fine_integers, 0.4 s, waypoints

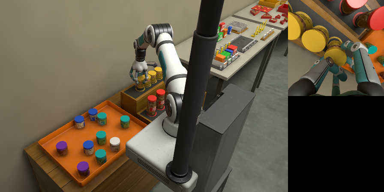R 613 -387 228, 0 0 -100, 32 95 0, 48, tips 0 28 100, 34 -12 148, 20 27 146, -20 27 146, -34 -12 148. Base. Camera -276 656 1141, 50 -62 -61, -76 -65 4
61313,-38727,22814,5038,31002,-23,4794,0,2808,9971,3401,-1178,14841,2027,2727,14650,-2018,2718,14646,-3363,-1180,14839,0,0,0

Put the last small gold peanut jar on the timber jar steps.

61212,-39104,21076,4443,31117,-4,3337,0,2804,10045,1528,-820,14164,1692,2312,14489,-1693,2399,14516,-1490,-886,14147,-2,-10,1
